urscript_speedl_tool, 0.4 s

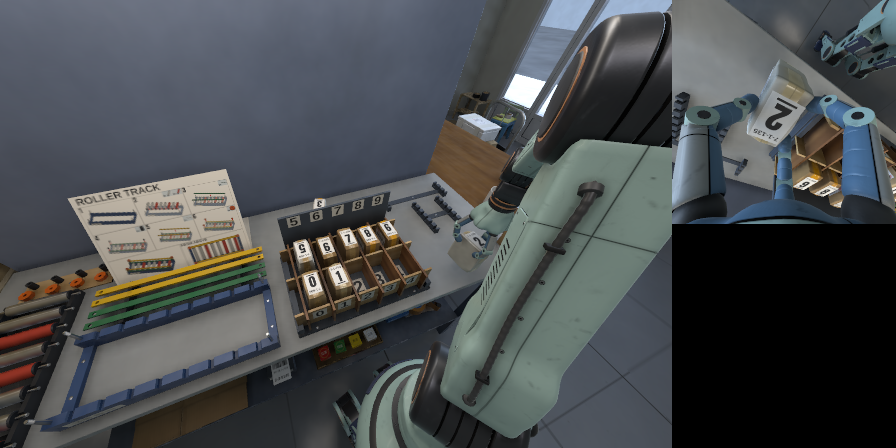R 396 517 397, -1 100 -1, -91 -1 -41, 58, tips 0 -40 147, 30 19 146, -30 19 146. Base. Head -30 47. Camera 1528, 0 74 68, 100 0 0

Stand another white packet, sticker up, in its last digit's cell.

speedl(in_tool([-0.051, 0.197, -0.102, 0.01, 0.01, 0.07]), a=5)
rq_move(177)
set_thumb([0.000, 0.000, 0.000])
set_index([0.000, 0.000, 0.000])
set_middle([-0.002, -0.003, -0.001])
set_base([0.000, 0.000, 0.000])
set_head([0.00, 0.00])
